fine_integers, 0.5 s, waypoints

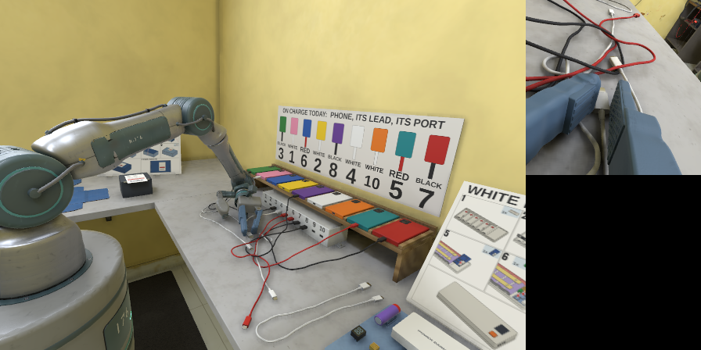R 469 244 19, -6 -94 -33, -100 3 9, 14. Base. Camera 351 -493 426, 21 94 -28, 98 -21 4
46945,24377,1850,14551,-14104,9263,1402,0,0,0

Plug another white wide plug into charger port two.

46781,24294,3450,14604,-14037,9156,1191,8,28,0
